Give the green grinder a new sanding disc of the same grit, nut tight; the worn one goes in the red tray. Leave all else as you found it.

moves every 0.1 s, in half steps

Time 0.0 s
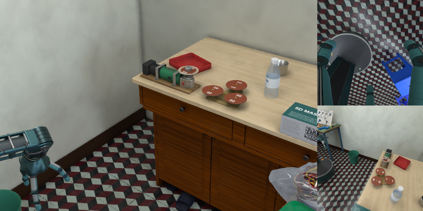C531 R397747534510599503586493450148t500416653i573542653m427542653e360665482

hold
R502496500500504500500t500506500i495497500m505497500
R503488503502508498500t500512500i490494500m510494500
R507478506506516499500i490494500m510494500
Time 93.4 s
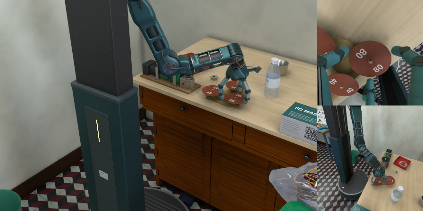C531 R579737666500600500457500410100t500442653i550529653m450529652e506684643

Rt500505500
Rt500504500i496498500m505497500
Rt500504500i496498500m505497500
Rt500504500i496498500
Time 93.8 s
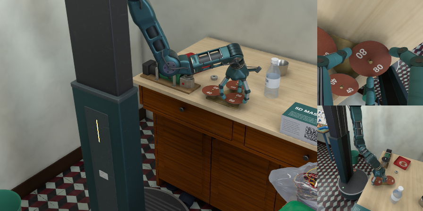C531 R579737666500600500457500410086t500449653i545526653m456525652e506684643

Rt500505500i496498500m504497500
Rt500505500i496498500m504498500
Rt500505500i496497500m504498500
Rt500505500i496497500m504498500
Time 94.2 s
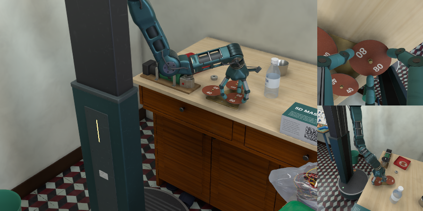C531 R579737666500600500457500410076t500454653i541524653m460523652e506684643

Rt500505500i496497500m500500501
R500500500t500505500i499500500
Rt500503499i496497499m504498499
Rt500504499i494496499m507496499
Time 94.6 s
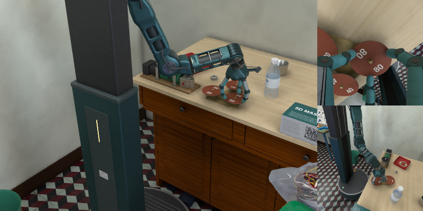C531 R579737666500600500457500410075t500457653i541523653m459524653e506684643

hold
Rm507496499
hold
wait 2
R500498500
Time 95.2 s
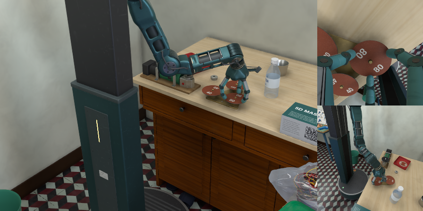C531 R579737666500600500457500410075t500457653i541523653m459524653e506684643

hold
R500498500
R500498500
R500496500
R500494500
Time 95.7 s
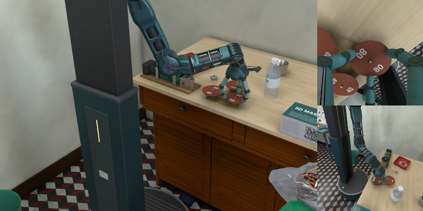C531 R579736666500600500457500410075t500457653i541523653m459524653e506684643

R500494500
hold
hold
hold
R500490500
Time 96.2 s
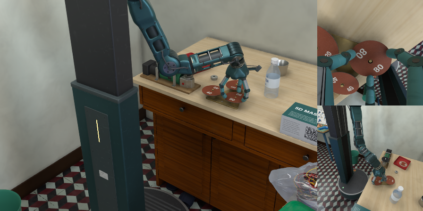C531 R579735666500600500457500410075t500457653i541523653m459524653e506684643

R500480500
R498464502
R493454505500498498500
R482446515503496495500
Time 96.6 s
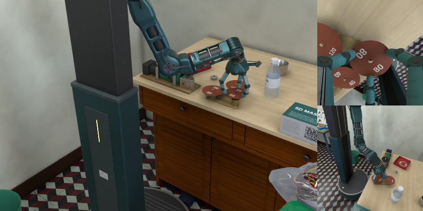C531 R579730666500600500457500410075t500457653i541523653m459524653e506684643

R470448526506494491500
R453448539507490487500
R442450549510488484500
R435450555510486482500
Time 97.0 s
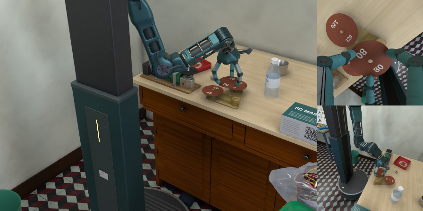C531 R571718674510599505463509407075t500457653i541523653m459524653e498686643

R434452557508486481500
R432458559505486485500
R431466561504486491500
R431476565500484498500
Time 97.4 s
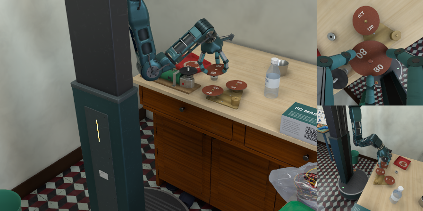C531 R557709686520597511474516405075t500457653i541523653m459524653e487688643

R428486566495484505500
R428496566492484510500
R430504567488484516500
R433510563487484520500
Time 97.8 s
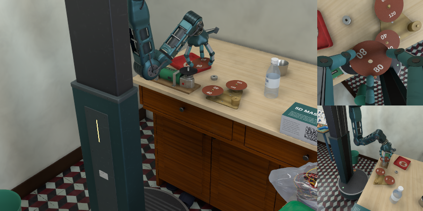C531 R542708699513599508484510402075t500457653i541523653m459524653e486688646

R440514559487486520500
R453520545490488516500
R466528532493492513500
R480530516
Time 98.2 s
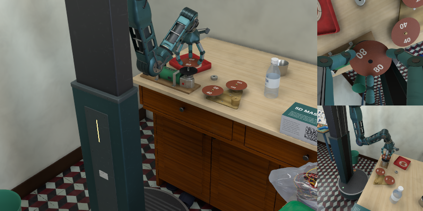C531 R531712708501600500492500400075t500457653i541523653m459524653e488688650

R490528506
R498524502
R500520500
R502512500500498500500
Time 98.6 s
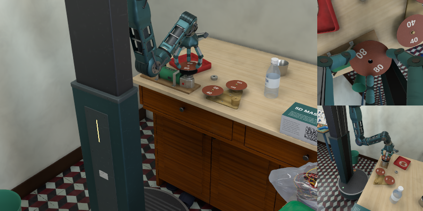C531 R530717709501600500492500400075t500457653i541523653m459524653e487688649

hold
hold
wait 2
R500500500
R500506500
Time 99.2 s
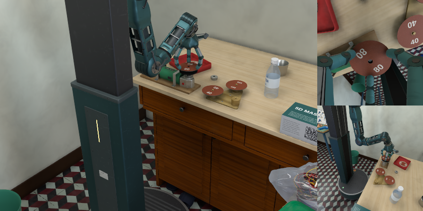C531 R530718709500600500493500400075t500457653i541523653m459524653e487688649

R500512500
R498516500
R498516500
R500516500
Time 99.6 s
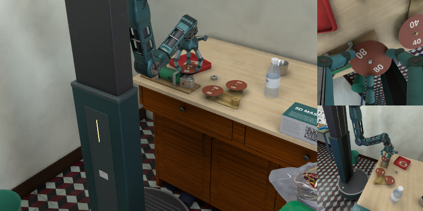C531 R530721709500600500493500400075t500457653i541523653m459524653e486688648

R500514500
R500508500
hold
hold
Rt500502499i495497499m505497499
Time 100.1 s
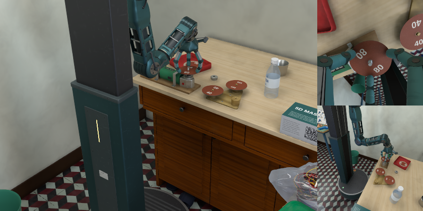C531 R530722709500600500493500400074t500457653i541523653m459523653e485688648

R500496500t500493500i503502500m498501500
R500480500t500484500i511506500m490506500
R502464500t500481501i514508500m487508500
R502458500t500486500
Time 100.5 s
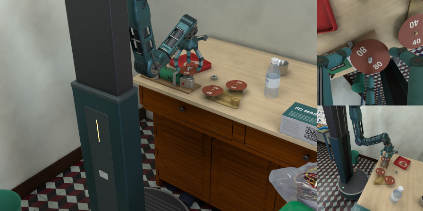C531 R530720709500600500493500400088t500447653i546526653m455526653e486688649

R500464500
R498478500500500502500
hold
hold
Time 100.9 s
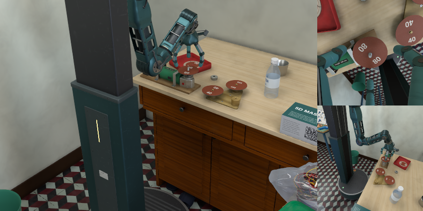C531 R530714709500600500493500400108t500437653i554531653m446531653e488688650

hold
R516494510505500497500t500505500i498499500m502499500
R533490519508498492500t500511500i493496500m506496500
R555490530514494485500t500513500i490494500m510494500
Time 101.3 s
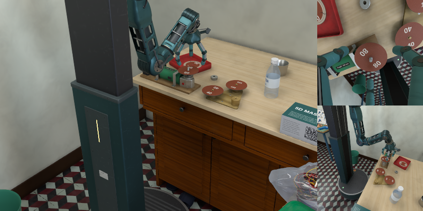C531 R534712712503600504494504400098t500444653i551529653m450529653e489687651

R568494537519492480500i490494500m510494500
R577506539524490477500i490494500m510494500
R573522539526492473500t500502500i490494500m510494500
R563532532524494475500t500506500i490494500m510494500
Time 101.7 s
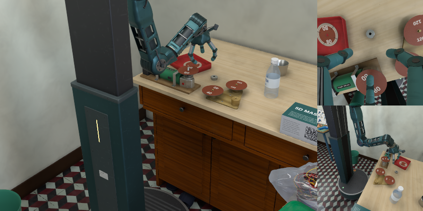C531 R548714720517597518501518402078t500451653i540523653m460523653e492687652

R550536525521494478500t500511500i489494500m511494500
R535530518516496483500t500512500i495497500m505497500
R522522511511498488500t500511500i495497500m505497500
R509510506t500505500i497498500
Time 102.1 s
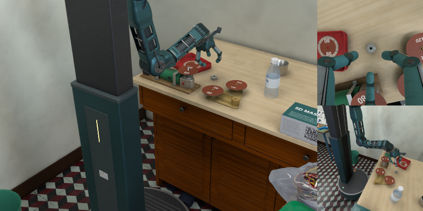C531 R556720724528591530507529405055t500464653i531518653m469518653e491687650

Rt500503499i495497498m505497498
R500500500t500510497i485491495m515491495
Rt500501500i499500500m501500500
Rt500501501i501501501m499501501
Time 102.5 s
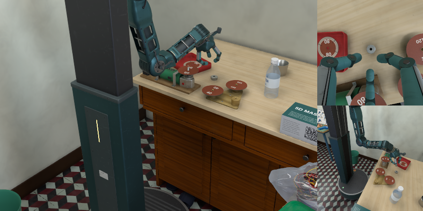C531 R557720724528591530507530405039t500470651i523513651m477513651e491687650

R503508503497500503500
R507516508492500507500
R512526513485500513500
R515534518482500518500
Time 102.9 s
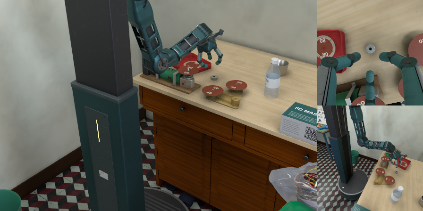C531 R558723725524594525506525403046t500468653i527516652m473515652e494686653

R520542521477500522500
R520548521476500523500
R520546519476500523500
R517544518479500520500
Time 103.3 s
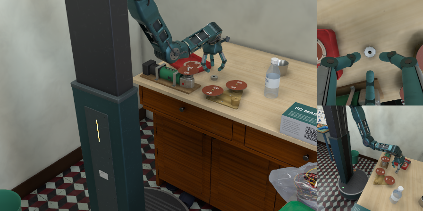C531 R562734730507599508503507400046t500468653i527516652m473515652e506680664

R513546513484498515500
R508548508490500510500
R503544503495500505500
R500534502498500502500
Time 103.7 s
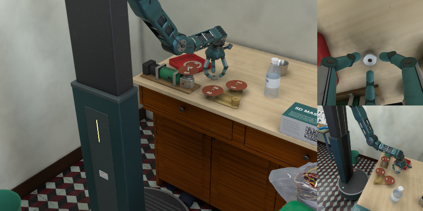C531 R563743731500600500503500400046t500468653i527516652m473515652e514674671

R500524500
R500518500
R500512500
hold
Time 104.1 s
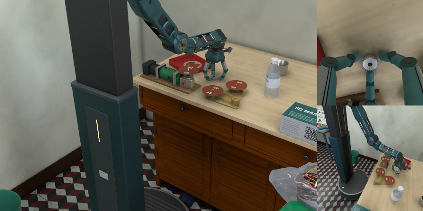C531 R563746731500600500503500400046t500468653i527516652m473515652e514673671

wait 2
Rt500505500i496498500m504498500
hold
Rt500505500
Rt500505500i496498500m504498500
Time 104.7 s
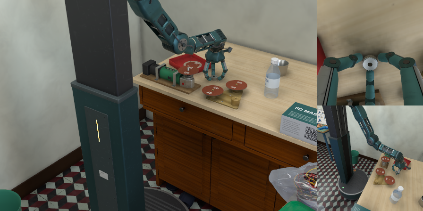C531 R563746731500600500503500400038t500473653i524514652m476514652e514673671

Rt500505500i496498500m504498500
Rt500505500
Rt500500499i496498500m499500500
Rt500503499i497498499m503498499
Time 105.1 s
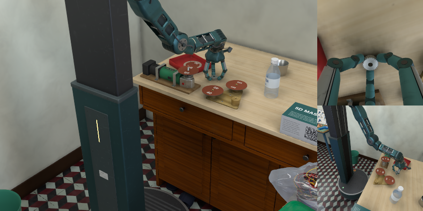C531 R563746731500600500503500400032t500476653i522512652m478512653e514673671

Rt500506497i493496497m508496497
Rt500509497i492495496m511494496
R500490500500498500500t500507498i494496497m508495497
R500474500500496500500
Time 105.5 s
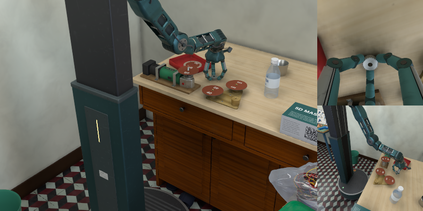C531 R563746731500600500504500400030t500477652i520512652m480512652e514674671

R502450500500492500500i493496497
R500428500500488500500t500507497
R500408500500484500500i492495496m509495496
R500396500500482502500t500508496i491495495m510494495
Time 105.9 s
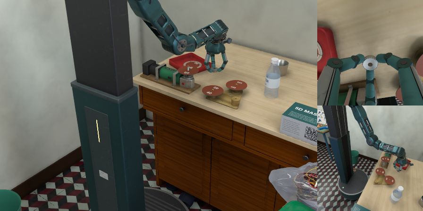C531 R563732731500600501512500401030t500477652i520512652m479512652e514674671

R497396497500482502500t500509496i490494495
R488404491498482500500
R469424481498480500500
R450448468500476500500
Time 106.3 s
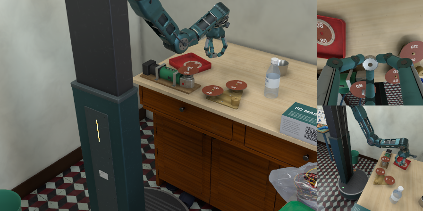C531 R560713729501600500525500403029t500477652i520512651m480512652e515673671

R430472454500474502500
R416488445500474502500
R409498441498474502500
R408502443498476502500
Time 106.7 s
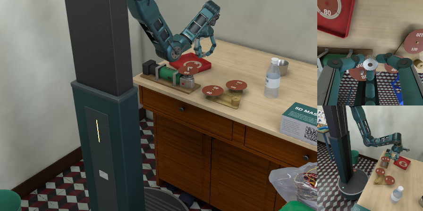C531 R547709720501600501540500408029t500477652i520512651m480512652e506680664

R419506449500478502500
R435514459500482502500
R457524472500488502500
R476530487
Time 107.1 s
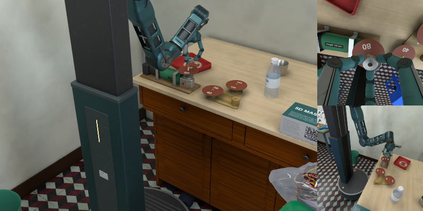C531 R532711710500600500552500415029t500477652i520512651m480512652e496685656

R491528496500496502500
R498524500
R500516500500500500500
hold
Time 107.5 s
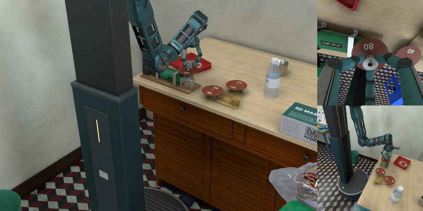C531 R530717709500600500554500416029t500477652i520512651m480512652e494686654

hold
hold
hold
R502500500
R500506500
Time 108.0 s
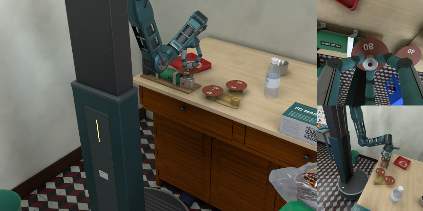C531 R530717709500600500554500416029t500477652i520512651m480512652e494686654

R500510500
R500512500
R500512500500502500500
R500508500500518500500
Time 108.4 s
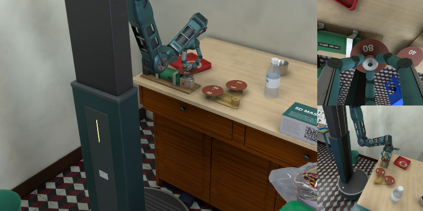C531 R530720709500600500554500416029t500477652i520512651m480512652e493686654

R500502500500538500500
R500502500500566500500t500508497i491495496m510493495
R500502500500588500500
R500500500500598500500
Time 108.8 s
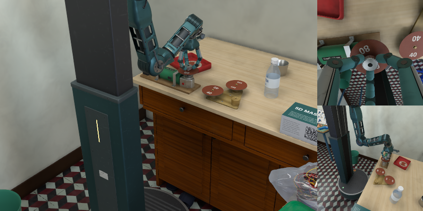C531 R530720709500600500515500401029t500477652i520511651m480512652e488688650

R500500500500594498500
R500500500500560498500
R500500500500526500500
hold
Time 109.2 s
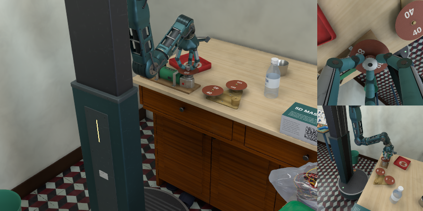C531 R530720709500600500471500404029t500477652i520512651m480512652e484688647

hold
Rt500506498i493496498m507495497
Rt500502499i498499499m503498499
R500502500t500499500i501500500m499500500
Rt500499500m499501500
Rt500498500i501501500m498501500
Rt500498500i502501500m498501500
Rt500493500i506503500m495503500
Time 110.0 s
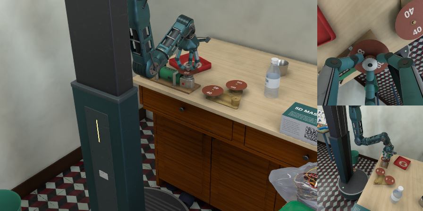C531 R530720709500600500470500405034t500475652i522513652m477513652e484688647

Rt500491500i508505500m493504500
Ri506504500
Ri504502501
R500500500500494500500
